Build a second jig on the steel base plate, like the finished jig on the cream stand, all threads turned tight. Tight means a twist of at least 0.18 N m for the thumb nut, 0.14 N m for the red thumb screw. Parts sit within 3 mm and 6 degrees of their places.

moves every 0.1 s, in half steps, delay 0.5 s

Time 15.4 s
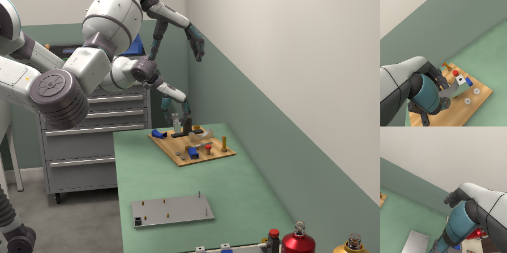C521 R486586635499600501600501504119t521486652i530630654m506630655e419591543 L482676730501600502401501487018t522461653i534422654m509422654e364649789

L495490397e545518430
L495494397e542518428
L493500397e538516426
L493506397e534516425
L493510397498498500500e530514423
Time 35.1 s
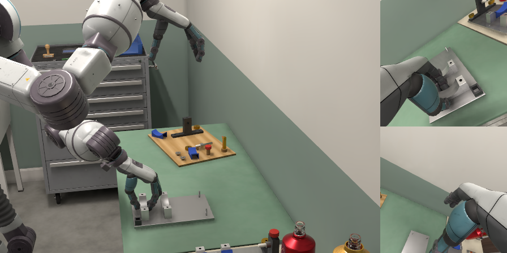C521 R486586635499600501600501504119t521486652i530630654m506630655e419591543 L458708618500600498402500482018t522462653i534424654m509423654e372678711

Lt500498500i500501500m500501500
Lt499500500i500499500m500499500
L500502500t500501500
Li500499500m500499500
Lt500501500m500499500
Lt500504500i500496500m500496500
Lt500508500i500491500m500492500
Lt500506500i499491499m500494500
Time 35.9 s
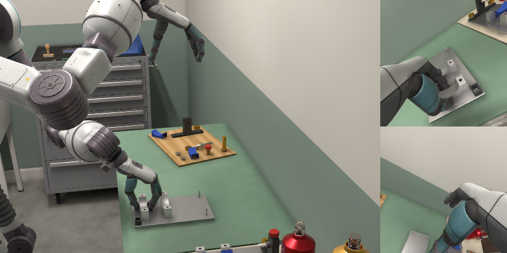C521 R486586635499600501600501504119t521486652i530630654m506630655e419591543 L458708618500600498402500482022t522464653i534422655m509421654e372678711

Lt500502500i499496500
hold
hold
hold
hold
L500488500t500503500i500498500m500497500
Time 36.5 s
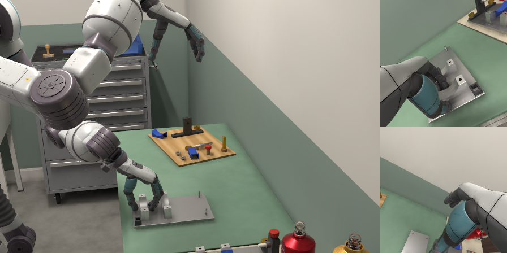C521 R486586635499600501600501504119t521486652i530630654m506630655e419591543 L458708618500600498402500482037t521471653i534413654m509414654e372678711

L500474502t500505500i500496500m500495500
L500460502
L499452506500498500500e516490500
L501440514500494500500e520488500
L502430524500492500500
L500424536500490500500
L501418550502490500500
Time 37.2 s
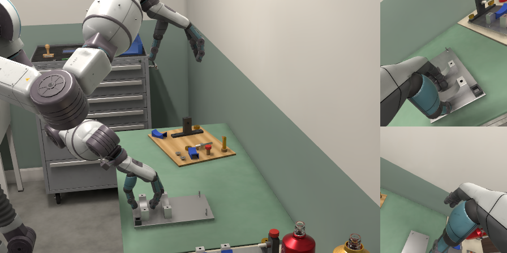C521 R486586635499600501600501504119t521486652i530630654m506630655e419591543 L458705618500600498402500482042t521473653i533411655m509410654e373678711

L501420564502488502500e522486524
L502426577502488502500
L503436585502488500500
L501446589502488500500
L501454585502488500500
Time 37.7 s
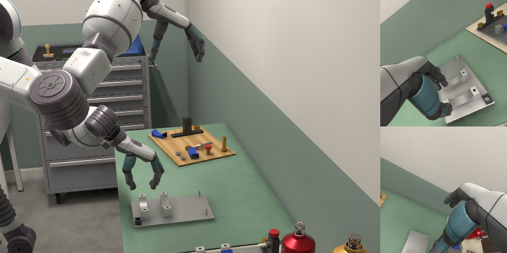C521 R486586635499600501600501504119t521486652i530630654m506630655e419591543 L457686625501600498403501476045t521475653i533410655m509409654e377675712

L502460579502488500500e465522484
L501464583502488502500e432544437
L497470590502488502500e431542430
L500470599504488500500e449528452
L501476605504488498500e463518472
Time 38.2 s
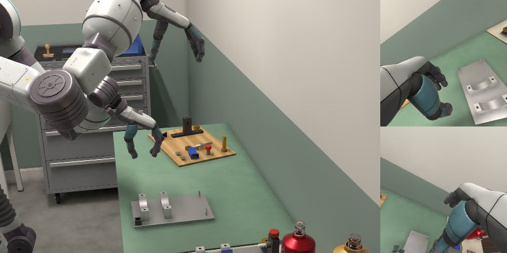C521 R486586635499600501600501504119t521486652i530630654m506630655e419591543 L458669644501600498406501466045t521475653i533410655m509409654e379673721

L501480609504486498500e475512489
L501484607504486500500e484506502
L501486607504488500500e490504517
L501490607502488500500e493502531
L501498607502486500500
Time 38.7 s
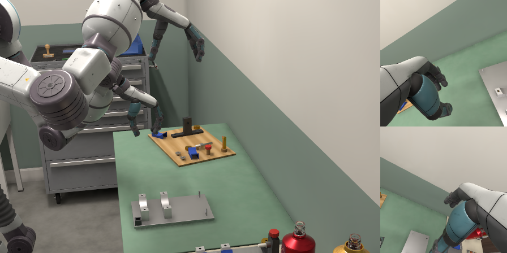C521 R486586634499600501600501504119t521486652i530630654m506630655e419591543 L458658671501600498411500455045t521475653i533410655m509409654e364682709

L501498607502486498500
L501502607502488500500
L501506607502488500500
L501508605502486500500
L499514602502486500500e483502550
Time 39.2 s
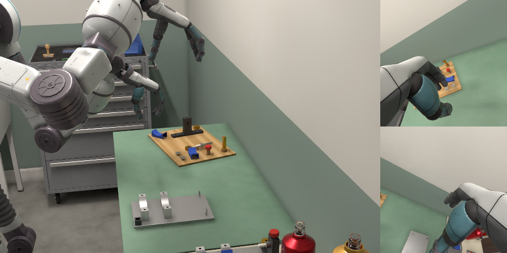C521 R486586635499600501600501504119t521486652i530630654m506630655e419591543 L458655700501600499417500445045t521475653i533410655m509409654e361683714

L499520602502488498500
L499526604502488498500
L500532600502488500500e470500555
L500538597502488500500e468498559
L500546595502486498500e465502543
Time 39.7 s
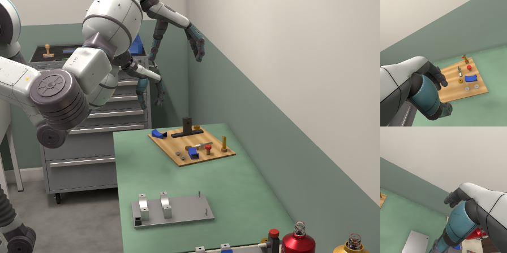C521 R486586635499600501600501504119t521486652i530630654m506630655e419591543 L458656729501600499424500435045t521475653i533410655m509409654e358683727

L501554591502486498500
L500564580502488498500
L501574570502488498500
L500580558502488498500
L500580542500490500500
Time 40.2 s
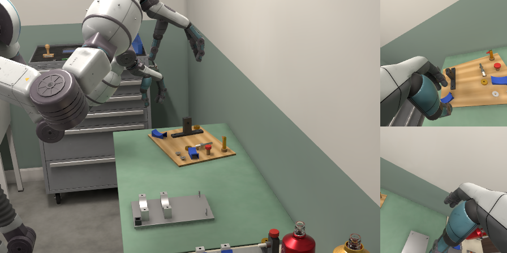C521 R486586635499600501600501504119t521486652i530630654m506630655e419591543 L458664757501600500432501427045t521475653i533410655m509409654e350684740

L499576526500492500500
L499566512
L500552504502498498500e474506495
L500536500
L500522500
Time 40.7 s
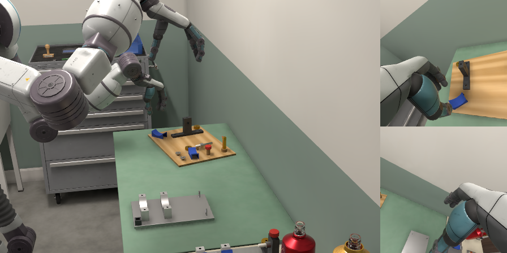C521 R486586635499600501600501504119t521486652i530630654m506630655e419591543 L458683776502600501441502419045t521475653i533410655m509409654e341686742

L500514498
L500508498
hold
hold
L500512500
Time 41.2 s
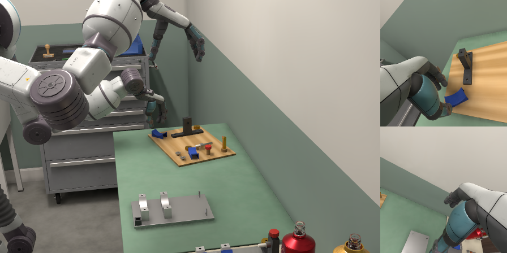C521 R486586635499600501600501504119t521486652i530630654m506630655e419591543 L458698779502600501444502417045t521475653i533410655m509409654e336687741

L500524500500500502500
L500534500
L502536502502500502500
L500532500
L500520500
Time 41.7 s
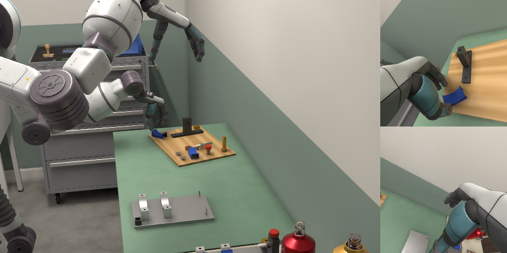C521 R486586635499600501600501504119t521486652i530630654m506630655e419591543 L459699779502600501443502418045t521475653i533410655m509409654e335687740

L500510500
hold
L500500500
hold
Lt500498500i500502500m500502500
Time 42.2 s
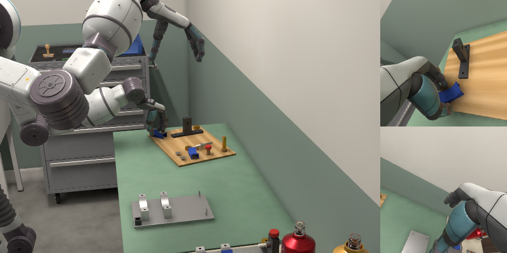C521 R486586635499600501600501504119t521486652i530630654m506630655e419591543 L459708779500600502443502418045t521475653i533410655m509409654e334688739

Lt500494500i500505500m500505500
Lt500495500i500505500
Lt500496500i500505500m500505500
Lt500497500i500505500m500505500
Lt500497500i500505500m500505500
Lt500497500i500505500m500505500
Lt500501500i500501500m500505500
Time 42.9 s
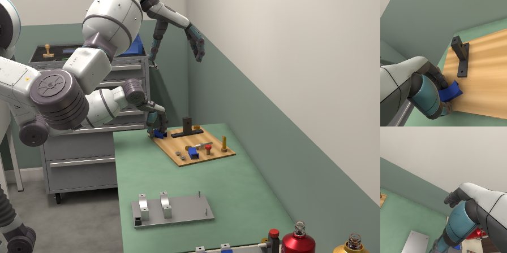C521 R486586635499600501600501504119t521486652i530630654m506630655e419591543 L459709779500600502443502418036t521470653i533414655m509413654e334688739

Lt500499500i500501500m500501500
Lt500494499i500502499m500501499
Lt500491499i500504499
Lm500502499
Li500505499m500504499
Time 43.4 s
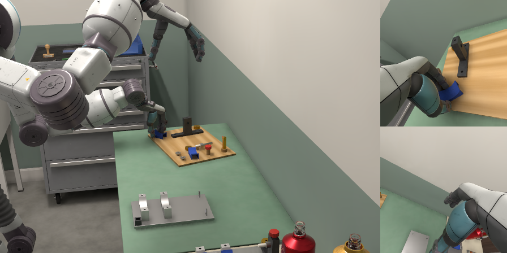C521 R486586635499600501600501504119t521486652i530630654m506630655e419591543 L459709779500600502443502418029t522469653i533419655m509419655e334688739

hold
hold
L501490490
L502478478e506498503
L504472460500502500500t501492498i499504499e505496513
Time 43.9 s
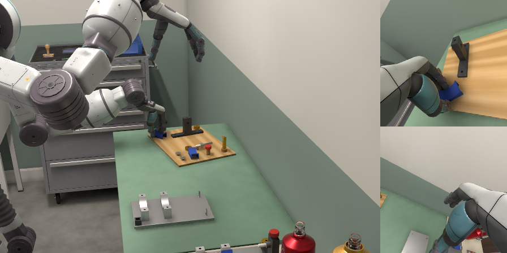C521 R486586635499600501600501504119t521486652i530630654m506630655e419591543 L459709779500600502443502418027t521467653i534420655m509419655e334688739

L506470446500506500500e504494523
L507470430498510502500e507496509
L510468419498512502500e513500487
L511466409500512500500e517504476
L510468405500514500500e518504478
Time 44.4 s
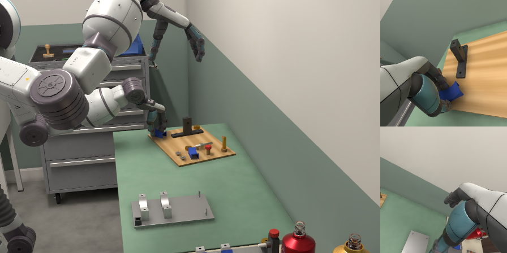C521 R486586635499600501600501504119t521486652i530630654m506630655e419591543 L459705775500600502443502418027t521468654i534420655m510419655e334688740

L510468403498514500500e521494506
L512466403498514500500e527490509
L510470405498514502500e530496487
L510474401498514502500e531498475
L512472399498514500500t502493499e538490500
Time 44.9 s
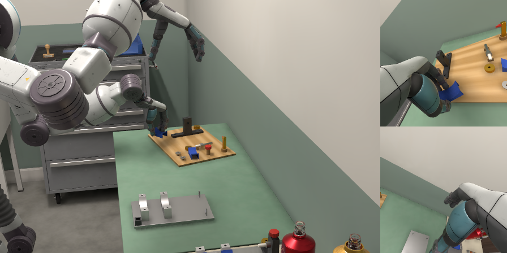C521 R486587635499600501600501504119t521486652i530630654m506630655e419591543 L461696752500600502434502425027t521467653i534420655m510419655e337688738

L512472401498514500500e540490500
L510476403498514502500e540492484
L510476401498514502500e547486495
L510476401500514500500e547484493
L510482401500516500500e539492470
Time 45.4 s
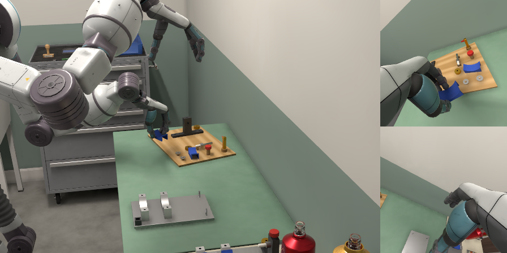C521 R486586635499600501600501504119t521486652i530630654m506630655e419591543 L464688725501600502425502434027t521467653i534420655m510419655e345686737

L511482399498516500500e537496452
L511482399498514502500e536494447
L511484399498514502500e534492445
L513484399498514500500e532490445
L511490399498514500500e530492447
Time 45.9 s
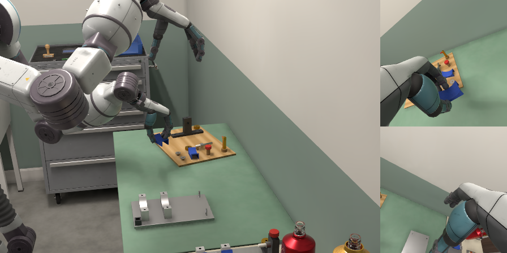C521 R486586635499600501600501504119t521486652i530630654m506630655e419591543 L467682697501600502417502445027t522468653i534420655m509420655e357683733

L511492399498514500500e528490447
L511496399498514500500e524488444
L511498399498514500500e522488444
L509506396500514500500e532482463
L511514399500514500500e538478480
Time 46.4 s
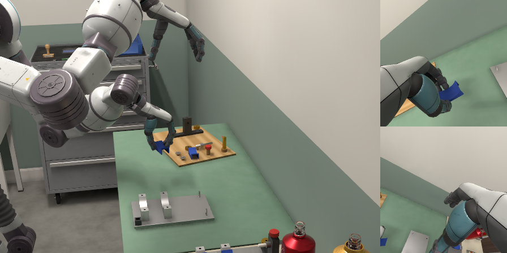C521 R486586635499600501600501504119t521486652i530630654m506630655e419591543 L470677669500600501410501456027t522468653i534420655m509420655e367681718

L512522405498514498500e541474490
L509536410498514500500e537476496
L508546424498514500500e535478508
L506552442496512500500e523486510
L504556466496510500500
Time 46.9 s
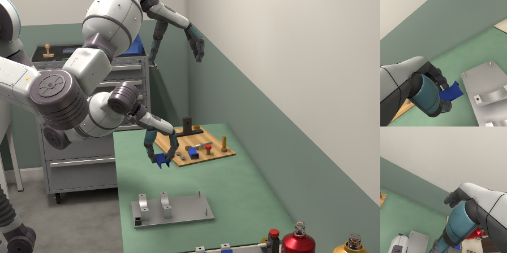C521 R486586635499600501600501504119t521486652i530630654m506630655e419591543 L473678641500600502405501469027t522468653i534420655m509420655e376676706

L502552484
L501540494498504500500
L500528498
L500516500
L500510502
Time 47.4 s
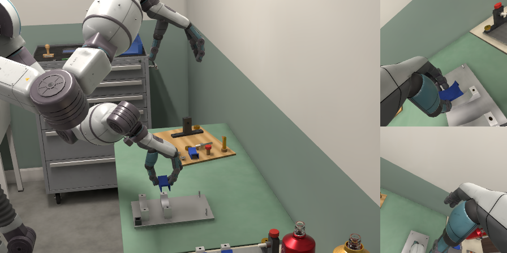C521 R486586635499600501600501504119t521486652i530630654m506630655e419591543 L475691622500600501402500480027t522468653i534420655m509420655e383671705

hold
hold
L500500500
hold
hold
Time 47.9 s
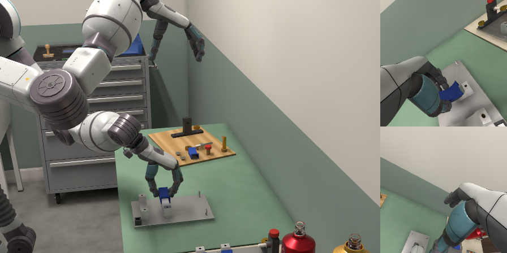C521 R486586635499600501600501504119t521486652i530630654m506630655e419591543 L475698621500600501402500482027t522468653i534420655m509420655e380673705

L502504500
L502508500498500500500t501492498i499503499
L502512500
L504512502
L502510502
L500510500
L500512500
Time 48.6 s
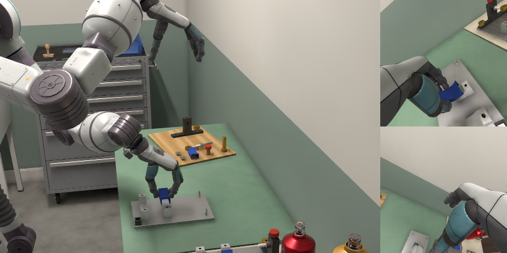C521 R486586635499600501600501504119t521486652i530630654m506630655e419591543 L475699622500600501402500482027t522468653i534420655m509420655e380673706

L500512500
L500512500
L500512500
L500512500
L500512500e501500508
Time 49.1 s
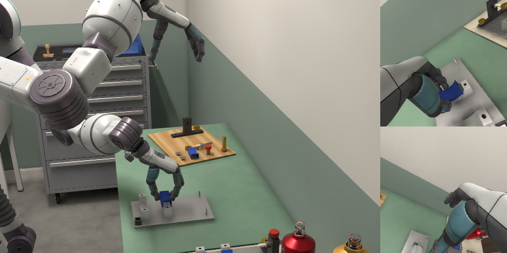C521 R486586635499600501600501504119t521486652i530630654m506630655e419591543 L476702622500600500402500482027t522467653i533419655m509420655e379674706

L500510500
L500508500500502500500
hold
Lt499492499
hold
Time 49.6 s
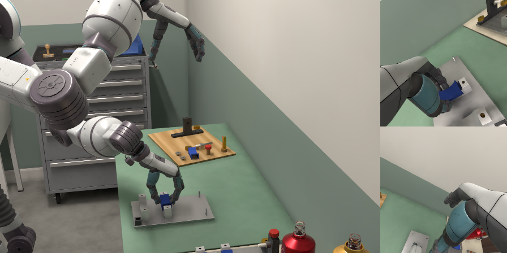C521 R486586635499600501600501504119t521486652i530630654m506630655e419591543 L476705622500600500402500482027t522467653i533420655m510420655e379674706

hold
Lt500496499i500502500m500502500
Lt501500500i500500501m500501500
Lt500501500i500499500m500499500
hold
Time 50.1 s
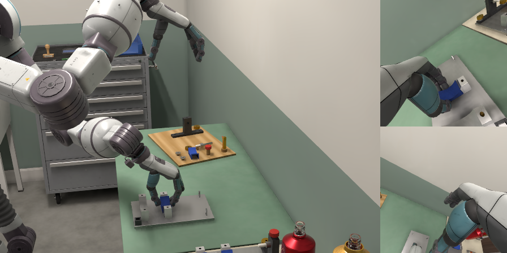C521 R486586635499600501600501504119t521486652i530630654m506630655e419591543 L476706622500600500402500482027t522467653i533420655m509420655e379674707

Lt500501499i500499499m500499499
Lt500501500i500498500m500498500
Lt500505500i500494500m500494500
Lt500506500i500493500m500492500
Lt500504500m500494500
Lt499501500
Lm499500500
hold
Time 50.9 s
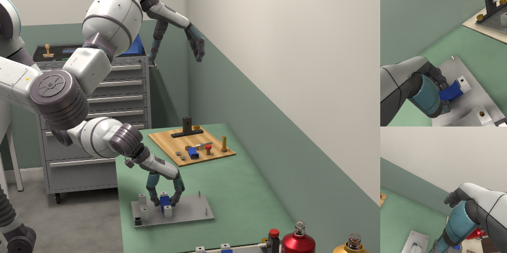C521 R486586635499600501600501504119t521486652i530630654m506630655e419591543 L476706622500600500402500482032t522470653i533417655m510417654e379674707

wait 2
L500488500t500496500i500503500m500503500
L500472500i500502500m500502500
L502458502t500498500
L501452508500504500500t500499500i500501500
L502438516500510500500m500501500
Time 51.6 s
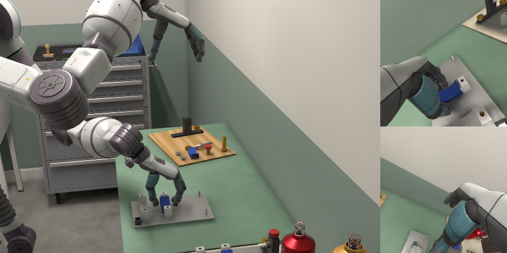C521 R486586635499600501600501504119t521486652i530630654m506630655e419591543 L476706622500600500402500482043t521474653i533411655m509411654e379674707

L505428529500514500500e525484535
L505422545500520500500
L508424563500522502500
L510428577500522502500e524478579
L511436588500524502500e526468597
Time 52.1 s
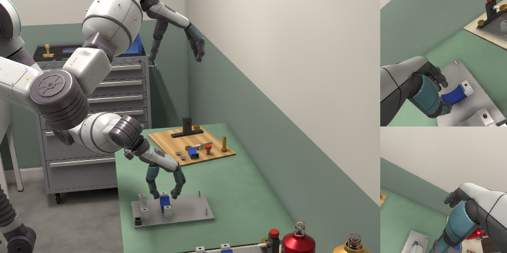C521 R486586635499600501600501504119t521486652i530630654m506630655e419591543 L476697623501600500401501485037t521471653i533413655m509413654e381673709

L510446594500524502500e516468600
L512452600500524502500e504472595
L511462604500524502500e496476594
L513468604500524502500
L513474606500524502500
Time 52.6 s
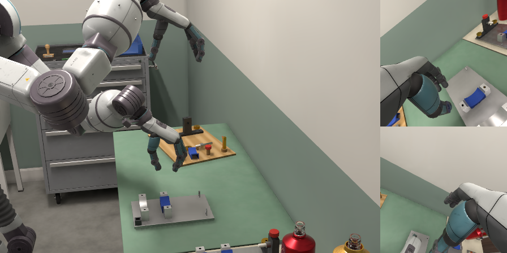C521 R486586635499600501600501504119t521486652i530630654m506630655e419591543 L477678636501600500400501502036t521470653i533413655m509413654e387668722

L513478608500522500500
L511484608500522502500
L511488608500524502500
L513490610500524502500
L513496610498522502500
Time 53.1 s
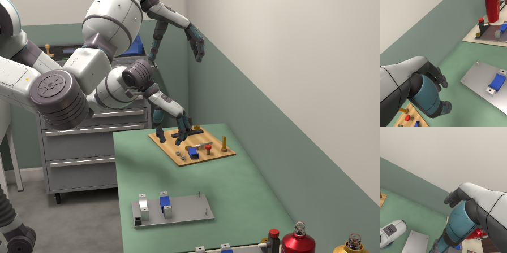C521 R486586635499600501600501504119t521486652i530630654m506630655e419591543 L480665666500600500404500527036t521470653i533413655m509414654e387659754

L513498608498522500500
L513500608500524500500
L511500608500524500500
L511504608500522502500
L511510608500522502500
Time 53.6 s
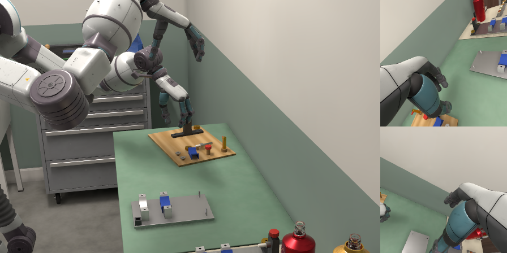C521 R486586635499600501600501504119t521486652i530630654m506630655e419591543 L484661695500600500412500548036t521470653i533413655m509414654e379651776

L513510608500522500500
L513514606500524500500
L511516606500524500500
L511522606502524502500
L511526606502522502500
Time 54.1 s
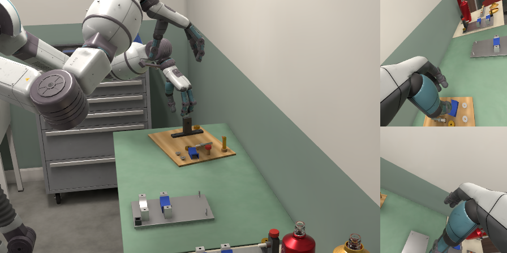C521 R486586635499600501600501504119t521486652i530630654m506630655e419591543 L487661725500600500425500566036t521470653i533413655m509414654e372643791

L512530602500522500500
L512534600502522500500
L509540589502522500500
L508544575502520500500
L506548557502514500500
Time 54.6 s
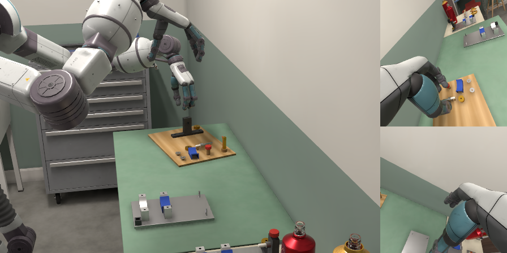C521 R486586635499600501600501504119t521486652i530630654m506630655e419591543 L490666754499600500442500581036t521470653i533413655m509414654e371636797

L504546537502508500500
L502538518
L499528508
L500518502
L500510500502500500500
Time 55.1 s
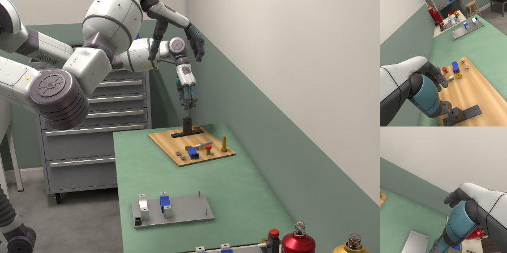C521 R486586635499600501600501504119t521486652i530630654m506630655e419591543 L492675777500600500458500591036t521470653i533413655m509414654e375633796

L500504498
hold
hold
L500500500
L500502500
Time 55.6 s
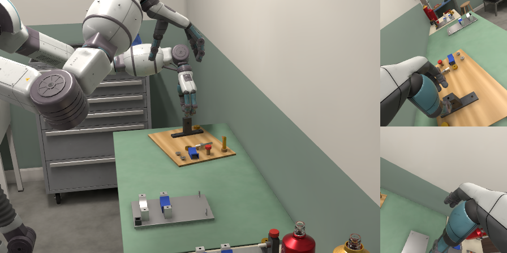C521 R486586635499600501600501504119t521486652i530630654m506630655e419591543 L493685782499600500461500592036t521470653i533413655m509414654e378634794

L500512500
L502524500500500498500
L502534500
L502540500500500498500
L500542500500500498500
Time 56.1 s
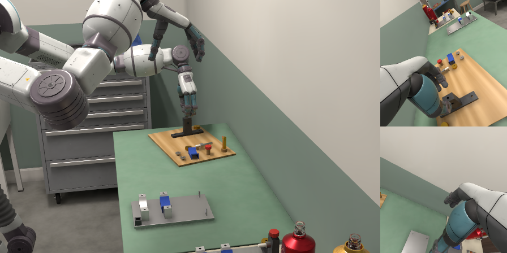C521 R486586635499600501600501504119t521486652i530630654m506630655e419591543 L493685782499600501461499592036t521470653i533413655m509414654e377634794

L500540500
L500530502
L500522500
L500512500
hold
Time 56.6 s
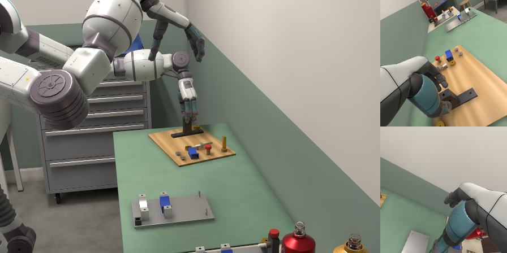C521 R486586635499600501600501504119t521486652i530630654m506630655e419591543 L493694782501600501461500592036t521470653i533413655m509414654e377637792

hold
Lt500498500i500502500m500501500
Lt500495500i500505500m500505500
Lt500495500i500505500
Lt500495500i500505500m500505500
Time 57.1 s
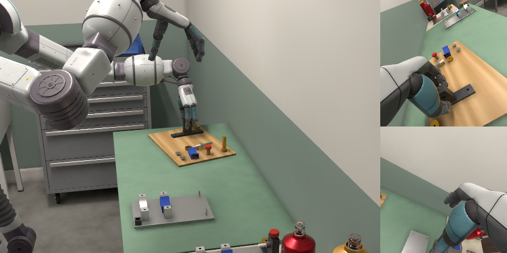C521 R486586635499600501600501504119t521486652i530630654m506630655e419591543 L494699782501600501461500592036t521470653i533413655m509414654e378638790

Lt500496500i500505500m500505500
Lt500496500i500505500m500505500
Lt500496500i500505500m500505500
Lt500495500i500505500m500505500
Lt500498500i500501500m501500500
Lt500493497i500504498m500503498
